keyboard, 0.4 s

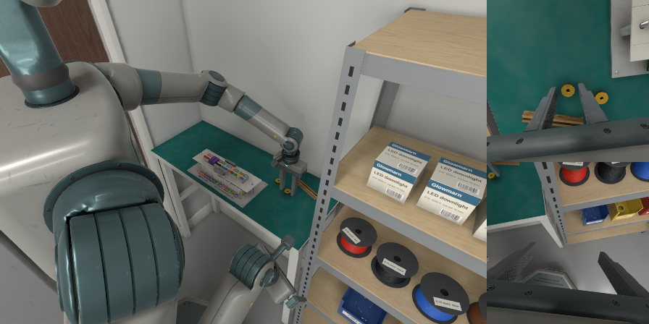R 82 751 366, 35 88 33, 51 12 -85, 128. L 146 857 802, 0 100 0, -75 0 66, 43. Base. Camera 883, -3 66 75, 100 5 0

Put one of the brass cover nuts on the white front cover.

L> f5
